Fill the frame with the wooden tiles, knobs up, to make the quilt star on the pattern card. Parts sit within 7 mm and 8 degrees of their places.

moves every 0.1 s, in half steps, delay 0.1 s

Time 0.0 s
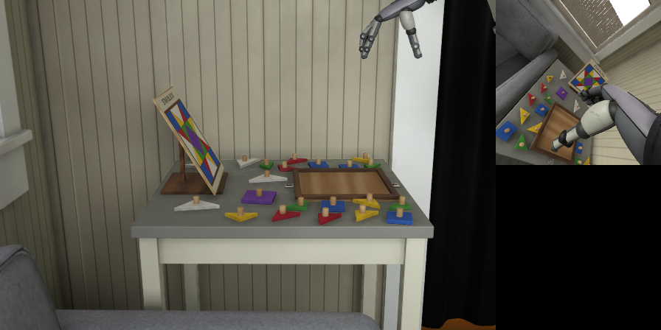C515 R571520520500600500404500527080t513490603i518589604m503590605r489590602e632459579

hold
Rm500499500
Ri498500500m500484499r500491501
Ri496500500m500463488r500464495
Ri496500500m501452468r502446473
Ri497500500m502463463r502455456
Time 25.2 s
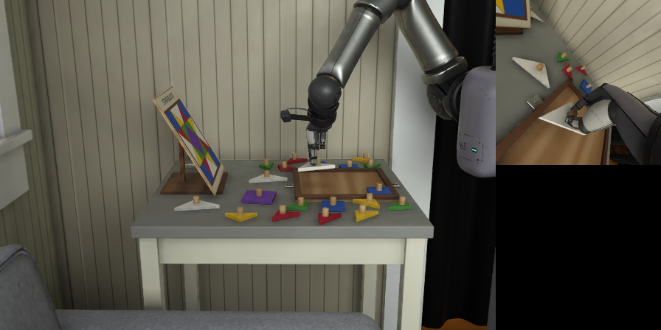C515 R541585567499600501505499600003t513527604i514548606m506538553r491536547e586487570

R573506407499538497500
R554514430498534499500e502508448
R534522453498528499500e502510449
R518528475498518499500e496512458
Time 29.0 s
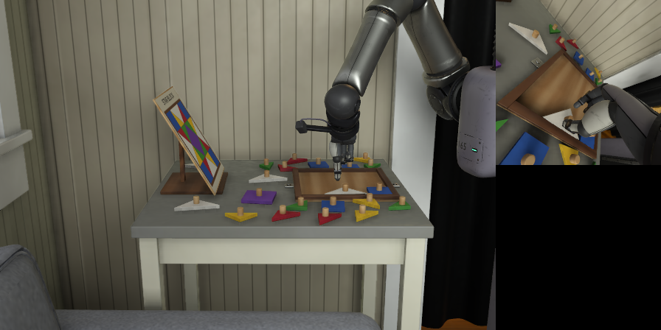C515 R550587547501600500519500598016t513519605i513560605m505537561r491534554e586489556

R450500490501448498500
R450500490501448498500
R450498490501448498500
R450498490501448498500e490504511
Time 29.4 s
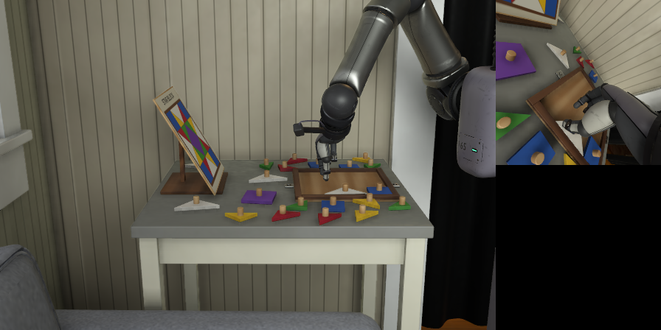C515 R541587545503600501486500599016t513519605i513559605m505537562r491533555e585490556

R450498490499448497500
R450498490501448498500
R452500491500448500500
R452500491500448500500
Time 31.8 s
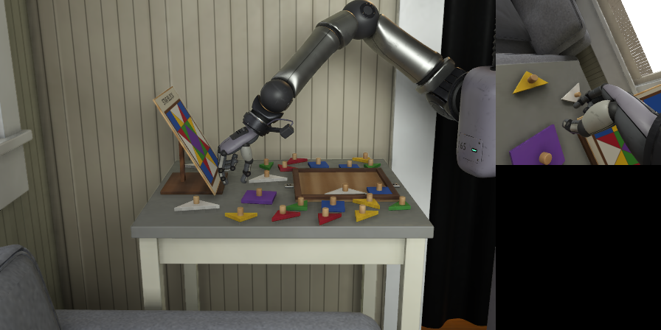C515 R492587537497599510404500473016t513519605i513559605m505537562r491533555e566506581

R402506483
R426514487
R450522492
R472522494
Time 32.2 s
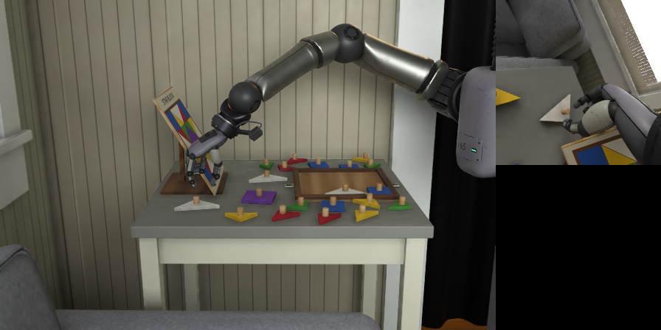C515 R475588534497599510405500469016t513519605i513559605m505537562r491533555e558519577

R486520497
hold
hold
R503500499
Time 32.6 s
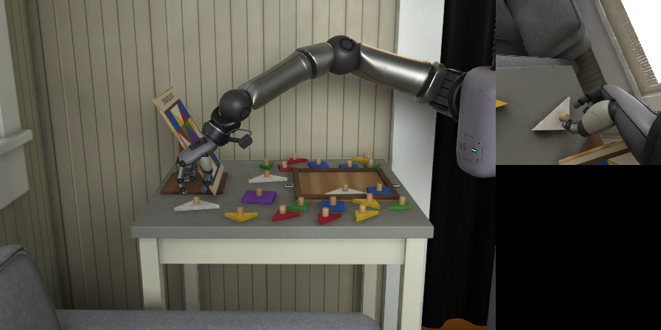C515 R471591534497599510405500469016t513519605i513559605m505537562r491533555e556524574

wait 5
R503496499
hold
hold
hold
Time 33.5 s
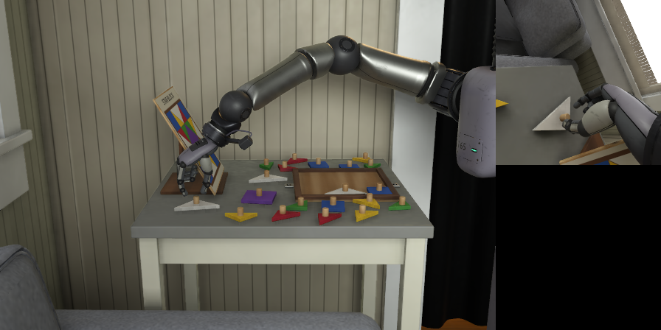C515 R471591534497599510405500469016t513519605i513559605m505537562r491533555e556524574

R506500502t500505500i500496500
R507504505i500495500
R507514505t500505500i500495500
R506524502t499505500i500494500e495512507
R504524501t499505500i500494500e494516504
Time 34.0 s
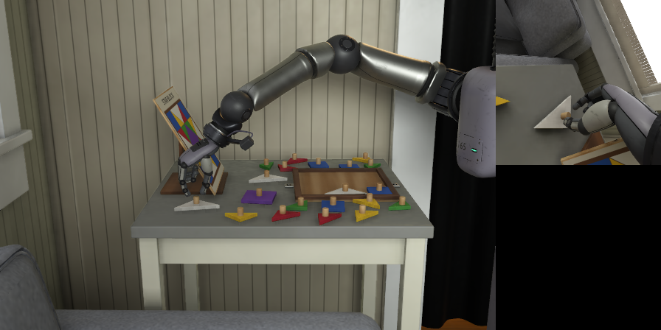C515 R472593535497599510405500469009t513524605i513554606m505537562r491533555e556524575

R502518501i500494500e497512503
Rt500505500i501494500
R503502499t501503499i501496499
Rt501507497i501493497m500500499r500501499
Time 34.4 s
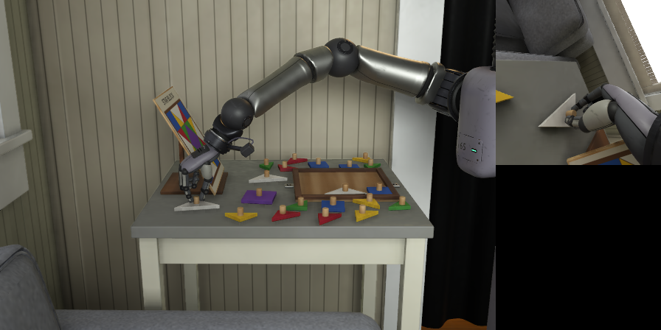C515 R472596535497599510405500469003t512527605i513550606m505537562r491533555e555526575

Rt501509497i501491496m500500497r500500497
hold
R503496499t501510497i502491497m500500497r500500498
R503482499m500500497r500500498
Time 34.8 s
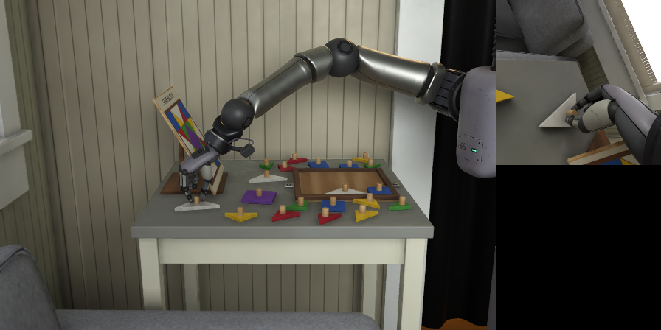C515 R472596535497599510405500469002t513528604i513549605m505537560r491534553e555526575

R503468499r500500498
R510454497
R523450496t501509498m500500497r500500498
R547452494
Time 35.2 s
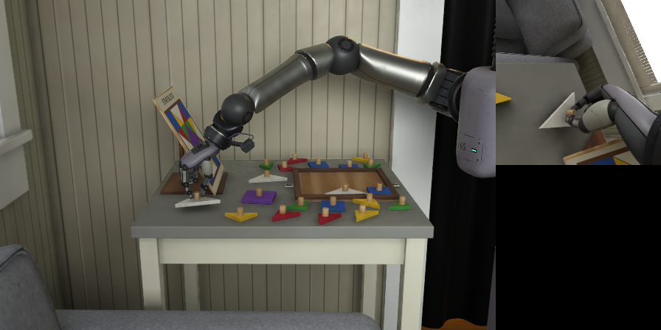C515 R473592535497599510405500469002t513528604i514549605m505537557r491534551e556524576

R572460495r500501498
R595472503m500500498r500501498e546418530
R606482514501502498500
R597490521501512498500
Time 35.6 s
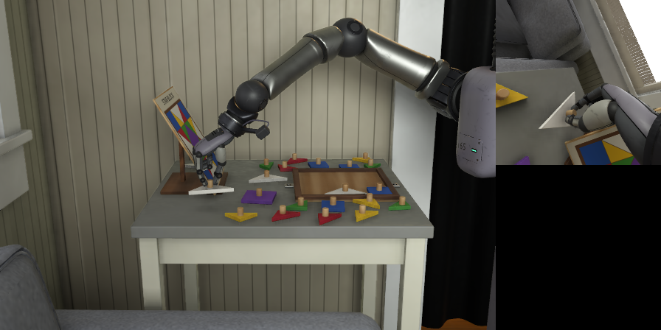C515 R484585534496599510405499469002t513528605i514549605m505537554r491535548e564509580

R583496524501524498500m500501499r500501499
R566498524500536500500
R554500526500544500500
R547498528500548500500
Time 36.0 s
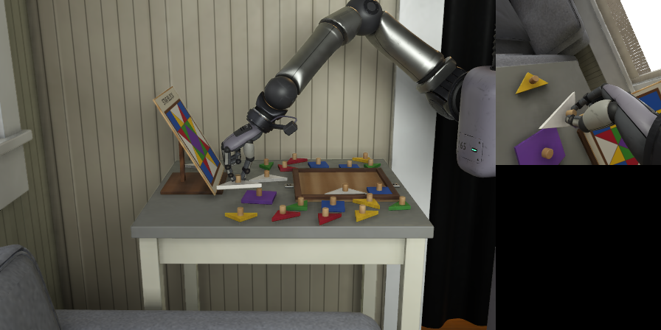C515 R497585538498599510402500482002t513528605i514549605m505538553r491536547e571499578

R545498529500548500500e528472476
R545498529500548500500
R545498529500548500500
R542498530501548498500
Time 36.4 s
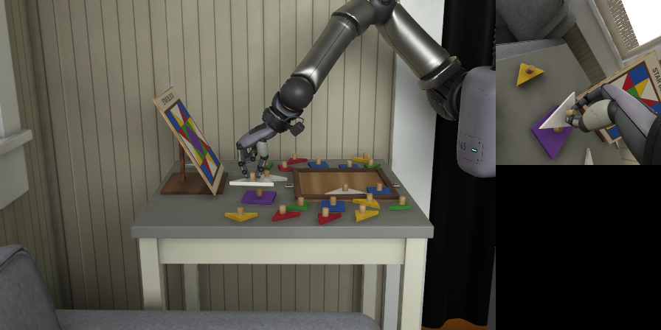C515 R505585543500600510400500509003t513528605i514549605m505538553r491536547e576495574

R541498532501550498500
R541500532501550498500
R541500532502548501500
R541498532502548501500t502509497r500501500e515490488
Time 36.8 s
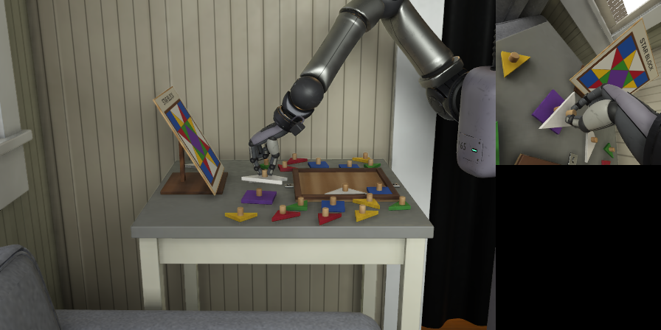C515 R511585548504600509406500534003t513528605i514549605m505538553r491536547e578493571

R541498534502548501500
R539498534500548500500
R539498534500548500500
R539498532501548498500
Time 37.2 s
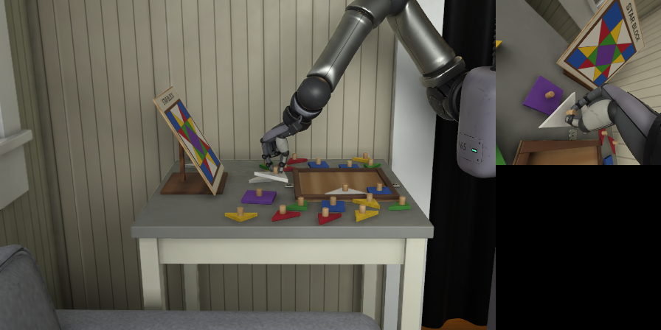C515 R518585554506600508420500561003t513528604i514549605m505538553r491537547e581490569

R541498532501548498500
R541498532500548500500e506494500
R541498532500548500500
R541500532500550500500
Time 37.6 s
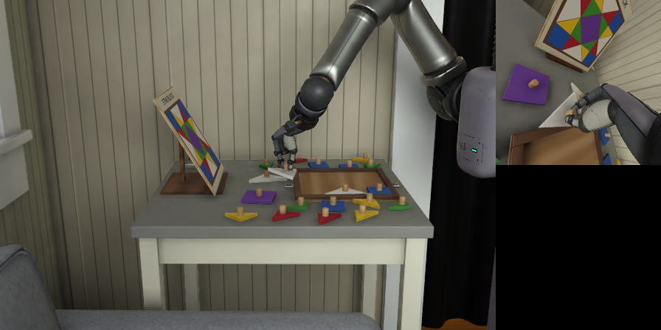C515 R524585559508599506437500578003t513528604i514549605m505538553r491537547e583490568

R542500530501550498500
R542500530501548498500
R543498529502548501500
R540500525502544501500e504498506
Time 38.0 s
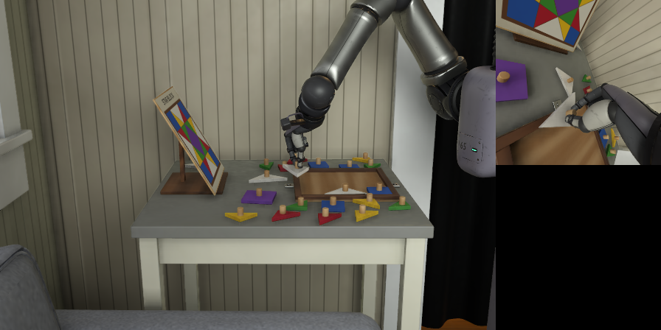C515 R531585564510599504461500592003t513528604i514549605m505538553r491537547e584489568

R537504520500538500500
R527514514501528498500
R518520509500518500500
R509516503
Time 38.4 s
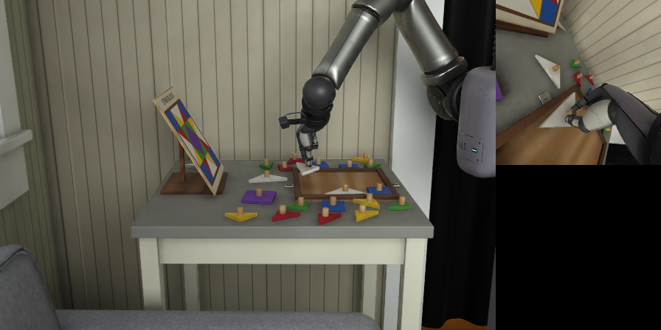C515 R537586568510599502483500599003t513528604i514549605m505538553r491537547e584489569

hold
hold
hold
hold
R501500498
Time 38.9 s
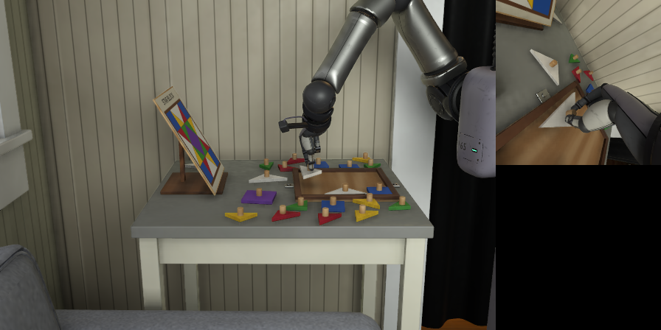C515 R538588568510600501487500599003t513528604i514549605m505538553r491537547e583489568

R501502498
hold
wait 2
R501510498
R501520498
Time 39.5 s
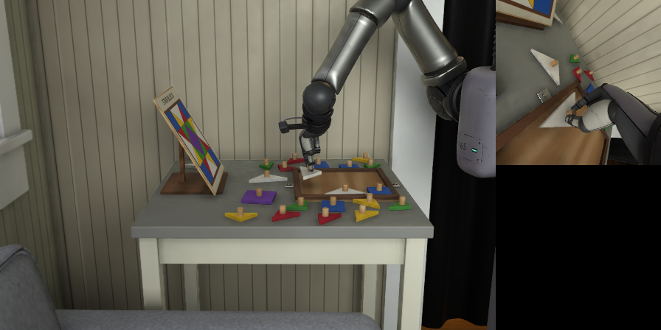C515 R538588568510600501487500599003t513528604i514549605m505538553r491537547e583490568

R500520500
R500512500
hold
Rt503509497
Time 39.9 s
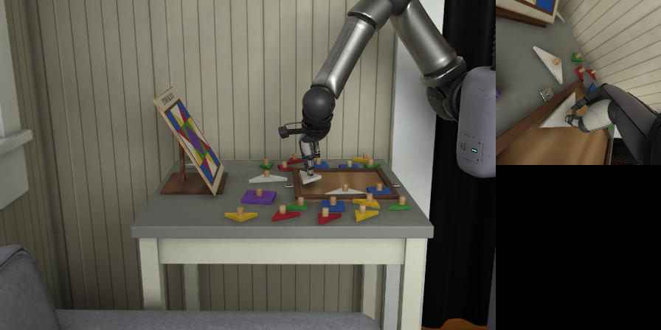C515 R537591568510599501487500599003t513528604i514549605m505538553r491537547e581491567

hold
hold
R502506501500506500500
R502512501500510500500
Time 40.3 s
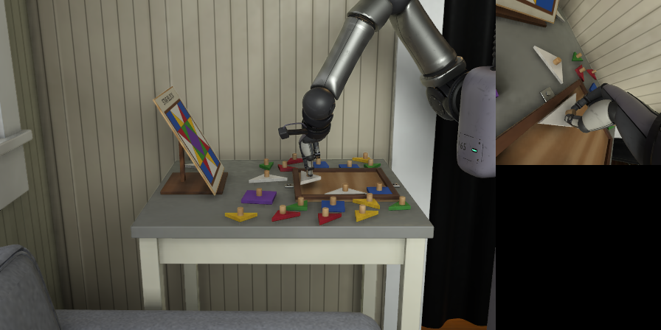C515 R537591568510600501487500599003t515528604i514549605m505538553r491537547e581491567

R497516501500510500500
R494516500t500509497
R496512500
hold
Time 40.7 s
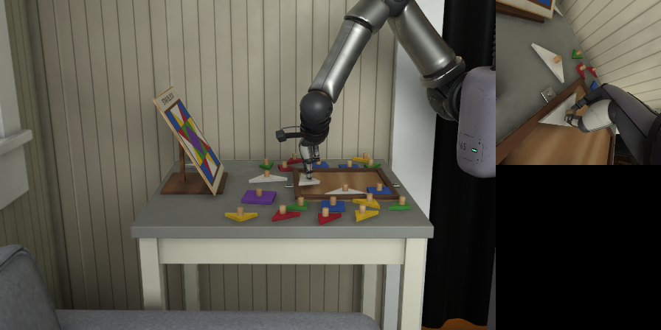C515 R537593569510599501491500600002t515528604i514549605m505538553r491537547e579492566

R498506499
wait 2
R498496499
R498488499
R498484499
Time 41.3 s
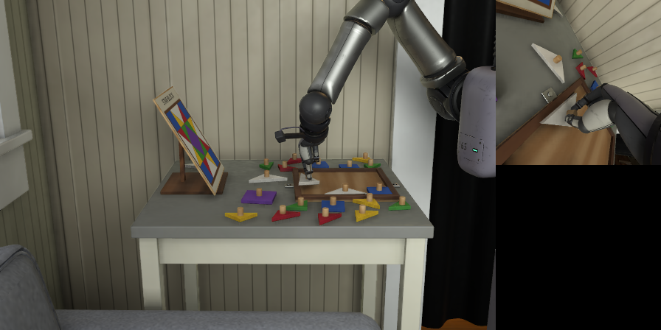C515 R537593569510600501492500600002t514528604i514549605m505538553r491537547e579492566

R501484498
R503488499
hold
hold
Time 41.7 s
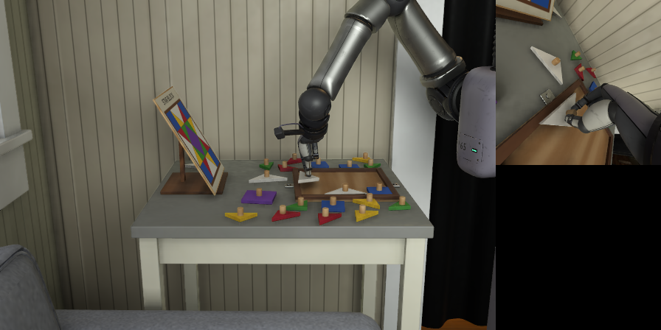C515 R537592569510600501492500600003t514528604i514549605m505538553r491537547e580492566

hold
R501498498
hold
hold
R501496498e497500508
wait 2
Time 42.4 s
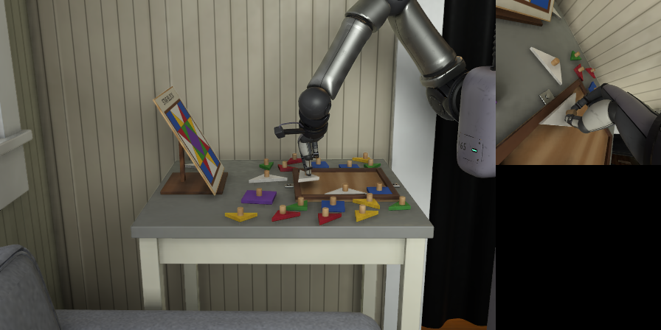C515 R537591569510599501492500600003t514528604i514549605m505538553r491537547e580491566

hold
hold
R506502500500492500500t500509498
R513506500500484500500
R513510500
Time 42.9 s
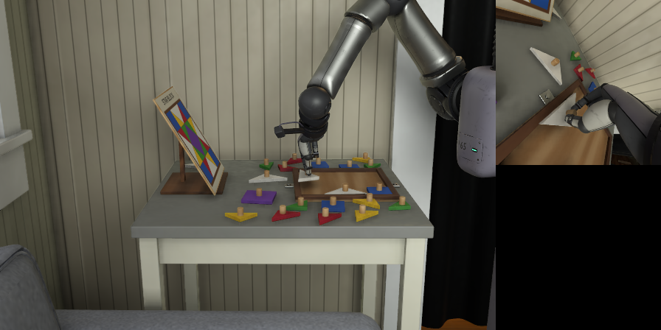C515 R537591569510599501491500600003t514528604i514549605m505538553r491537547e580491567

R509514499
R500516500
R494516500
R494510500
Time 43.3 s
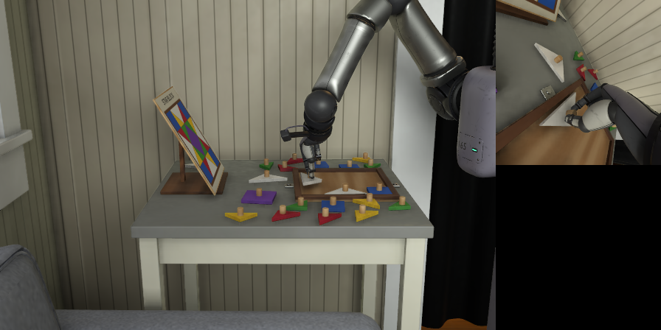C515 R538593569510599501485500599003t514528605i514549605m505538553r491537547e580491566

hold
hold
hold
hold
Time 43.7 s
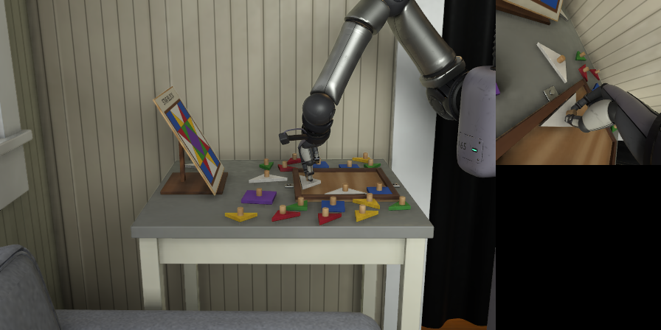C515 R537595569510599501485500599003t514528605i514549606m505538553r491537547e579492566

Rt500507498i500493498
R501498498t500502499i500498499
Rt500499500i500501500
R501494498t500498500i500502500
R501482498t500497500i500503500
R500470500500498500500t500496500i500504500
R492464505500492500500t500494500i500507500m500498503r500499504
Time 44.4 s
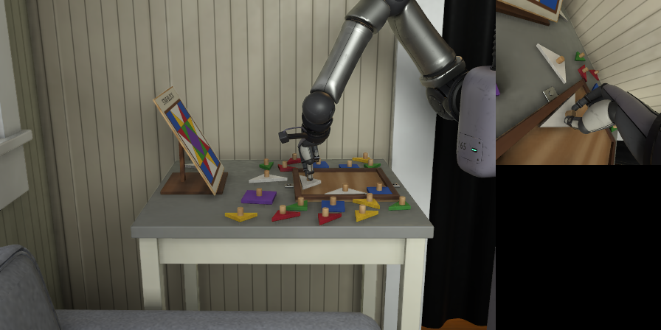C515 R537593569510599501485500599007t513525605i514552605m505538553r491537547e580492566

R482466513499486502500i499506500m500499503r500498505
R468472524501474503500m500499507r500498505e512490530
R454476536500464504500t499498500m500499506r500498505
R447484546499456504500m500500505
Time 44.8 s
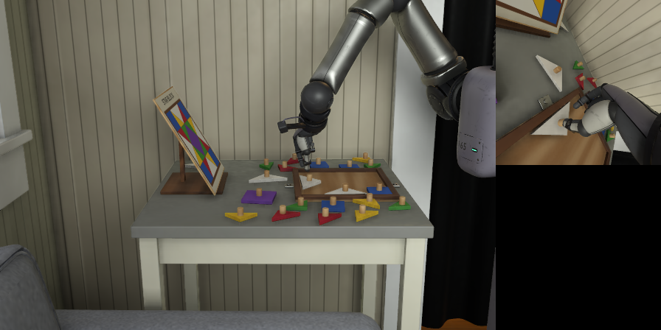C515 R533588572509600503472500596014t513520605i513558606m505536559r491534553e583489571

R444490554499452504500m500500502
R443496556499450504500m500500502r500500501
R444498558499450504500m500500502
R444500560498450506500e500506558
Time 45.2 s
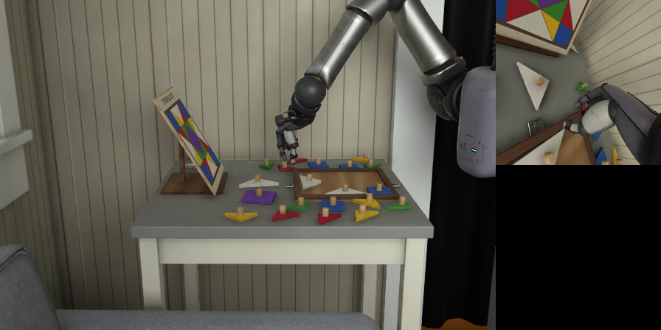C515 R524587580507600503450500587015t512520605i513559606m505536561r491533555e583489576

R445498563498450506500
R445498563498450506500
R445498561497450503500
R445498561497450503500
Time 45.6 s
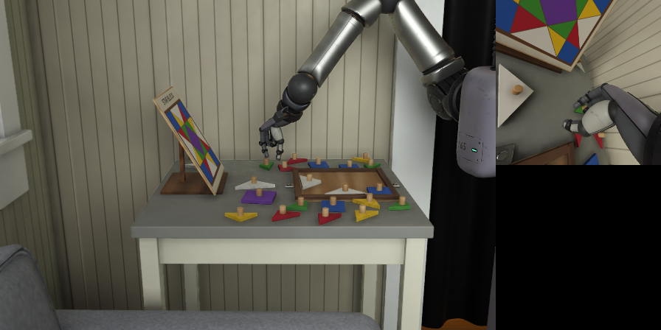C515 R514587592503600503425500567015t512519605i513559606m505536563r491534555e584491588

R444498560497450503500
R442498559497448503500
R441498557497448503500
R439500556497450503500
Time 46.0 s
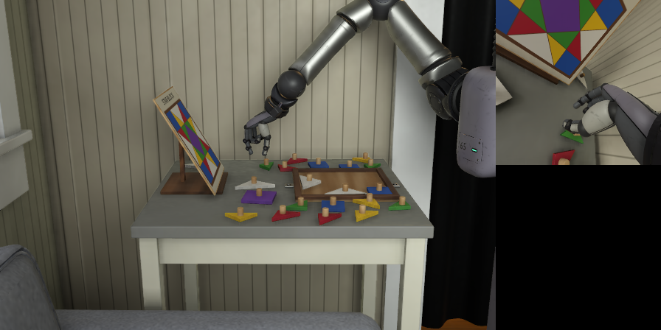C515 R505587601502600502411501546015t512519605i513559606m505536563r491534555e583494598

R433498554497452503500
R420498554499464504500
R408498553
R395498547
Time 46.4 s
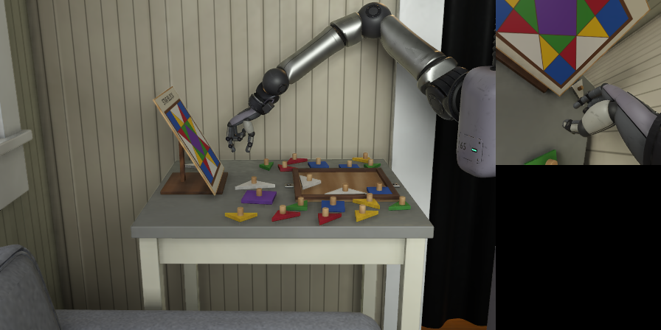C515 R491587611500600500402500522015t512519605i513559606m505536563r491534555e581509615

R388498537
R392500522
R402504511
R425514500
